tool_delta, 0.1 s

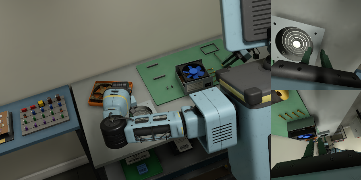R 313 1080 1179, -78 60 -19, 24 0 -97, 15. L -192 1192 974, 0 100 1, -95 0 -33, 31. Base. Camera 1235, -9 71 69, 99 13 0

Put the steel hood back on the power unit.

R500500500 L501500503500500500500 B500500500
